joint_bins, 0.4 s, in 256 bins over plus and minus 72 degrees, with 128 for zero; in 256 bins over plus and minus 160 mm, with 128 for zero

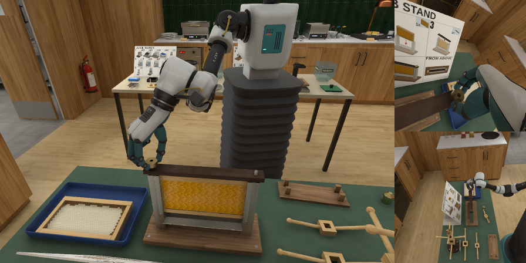R joints 39 23 82 -7 -96 44, 551 -474 253, 1 1 -100, 55 -84 -1, 21, tips 16 29 124, 24 65 125, 5 65 124, -10 43 56, -22 41 51. Torso joints 414. Base. Camera 1013 -395 599, -86 7 -50, 9 100 -2

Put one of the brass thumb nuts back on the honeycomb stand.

151 117 85 96 111 186 17 127 120 131 129 132 130 128 133 130 128 128 128 128 128 128 128 128 128 128
